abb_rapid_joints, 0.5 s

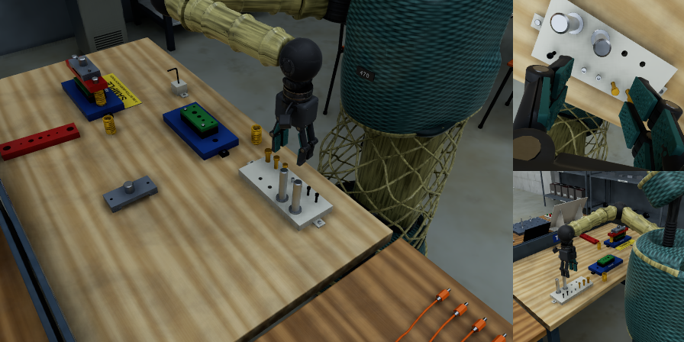R joints 99 25 90 119 -81 -90 86, 556 73 974, 0 -1 -100, 14 -99 1, 62. Torso joints 579. Base. Camera 1162 624 1632, -50 -56 -67, -75 66 1
MoveAbsJ [98.9,24.8,90.2,118.7,-81.2,-90.1,85.6], vmax, fine, tool0;
g_MoveTo 61.9;
Set_torso [579.4];
Set_base [0.0,0.0,0.0];

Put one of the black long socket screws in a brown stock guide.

MoveAbsJ [96.1,19.3,86.9,116.1,-85.5,-86.7,96.9], vmax, fine, tool0;
Set_torso [578.1];
